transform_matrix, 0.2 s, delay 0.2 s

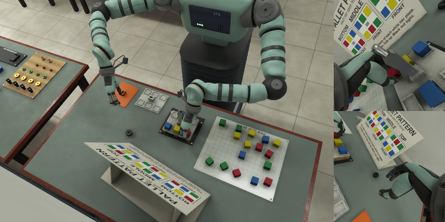R 561 -250 148, -5 14 -99, 94 34 0, 38, tips 13 14 104, 18 65 105, 3 64 105. L 555 67 46, 1 1 -100, -100 -2 -1, 25, tips 12 -20 104, 18 -57 105, 3 -58 105. Base. Camera 1024 313 1008, -46 -32 -83, -43 89 -11
right matrix: -0.333 0.942 -0.052 0.561 0.932 0.337 0.137 -0.250 0.147 -0.003 -0.989 0.148; gripper: 0.038; thumb: 0.013 0.014 0.104; index: 0.018 0.065 0.105; middle: 0.003 0.064 0.105
left matrix: 0.025 -1.000 0.011 0.555 -1.000 -0.025 0.008 0.067 -0.008 -0.011 -1.000 0.046; gripper: 0.025; thumb: 0.012 -0.020 0.104; index: 0.018 -0.057 0.105; middle: 0.003 -0.058 0.105
base: 0.000 0.000 0.000

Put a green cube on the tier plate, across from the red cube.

right matrix: -0.333 0.942 -0.052 0.561 0.932 0.337 0.136 -0.250 0.146 -0.003 -0.989 0.148; middle: 0.003 0.065 0.105
left matrix: -0.010 -1.000 0.011 0.560 -1.000 0.010 0.007 0.074 -0.007 -0.011 -1.000 0.073; gripper: 0.038; thumb: 0.012 -0.014 0.104; index: 0.018 -0.064 0.105; middle: 0.003 -0.065 0.105
